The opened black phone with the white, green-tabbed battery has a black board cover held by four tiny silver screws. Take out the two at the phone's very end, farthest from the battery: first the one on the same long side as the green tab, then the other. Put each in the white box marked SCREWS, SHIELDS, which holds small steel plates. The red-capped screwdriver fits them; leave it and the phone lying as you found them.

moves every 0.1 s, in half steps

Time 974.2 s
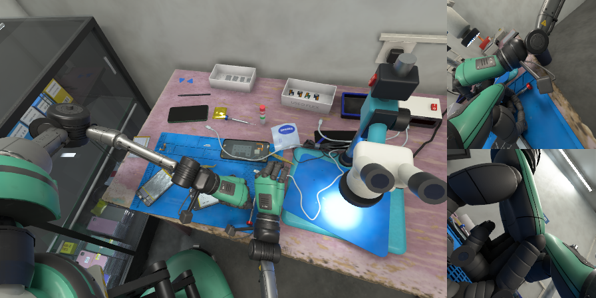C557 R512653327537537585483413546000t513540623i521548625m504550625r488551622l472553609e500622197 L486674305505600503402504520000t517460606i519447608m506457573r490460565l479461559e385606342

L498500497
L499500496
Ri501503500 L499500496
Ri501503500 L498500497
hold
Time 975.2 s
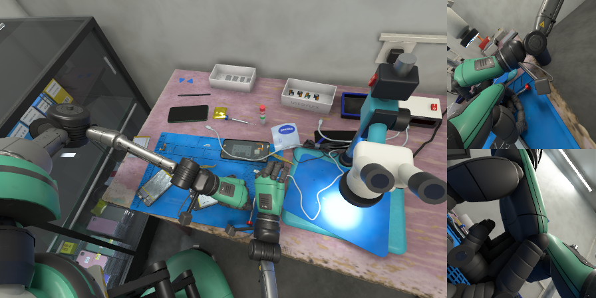C557 R512653327537537585483413546000t513540623i521548625m504550625r488551622l472553609e500622197 L485674304504600503402504520000t517460606i519447608m506457573r490460565l479461559e384606342

L500498500i500499500
Lt500501500i499497500m500500501r500500501l500500501
Lt500502500m500500502
L501496502
Ri500502500 Li500499500
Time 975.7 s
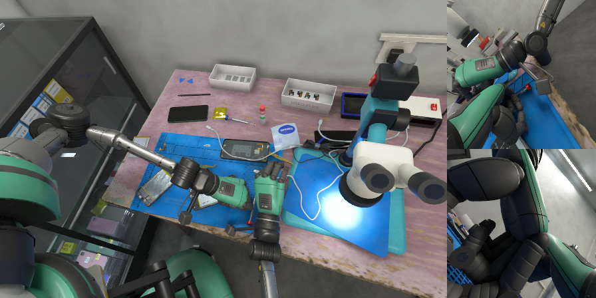C557 R512653327537537585483413546000t513540623i521548625m504550625r488551622l472553609e500622197 L486674305504600503402504520000t517462606i519445608m507457574r490460566l479461559e384606342

L500496500i500499500
L498496501
hold
Ri501503500
Ri501503500
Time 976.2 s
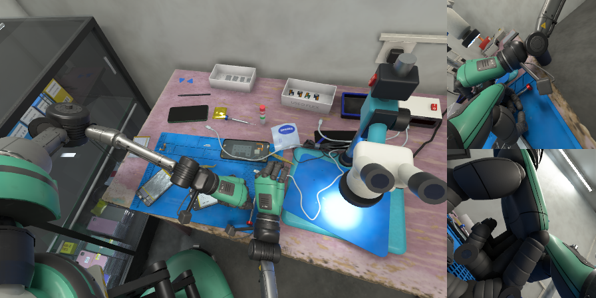C557 R512653327537537585483413546000t513540623i521548625m504550625r488551622l472553609e500622197 L485673305504600503402504520000t517462606i519444608m507457575r490460566l479461559e384605342

Ri500503500
Ri500503500
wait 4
L500500497500490500500
L500500497500482500500
L499498496499478498500
